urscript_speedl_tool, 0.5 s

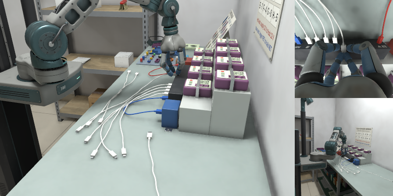R 122 379 1057, 16 99 -4, 85 -12 51, 19, tips 0 -29 158, 24 0 157, 0 10 157, -10 0 157. Base. Camera 1276, 0 44 90, 100 1 0

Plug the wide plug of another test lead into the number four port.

speedl(in_tool([0.005, -0.006, 0.005, -0.43, -0.42, 0.00]), a=5)
rq_move(248)
set_thumb([0.000, 0.000, 0.000])
set_index([0.012, 0.000, 0.002])
set_middle([0.000, 0.000, 0.000])
set_ring([0.000, 0.000, 0.000])
set_base([0.000, 0.000, 0.000])
